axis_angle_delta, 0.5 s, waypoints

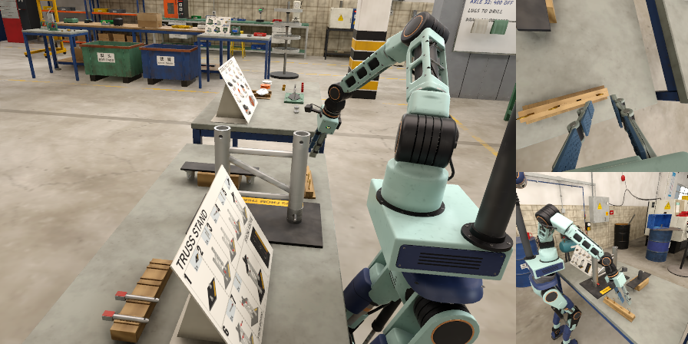R 214 -625 133, 23 -34 -91, 3 -93 36, 40. Base. Camera 322 783 671, 7 -90 -42, -99 -10 4

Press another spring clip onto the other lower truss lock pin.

position: -0.1 -0.4 -2.5; rotation: -0.29 0.33 -0.90 0.2; gripper: 4.1
base: 0.0 0.0 0.0
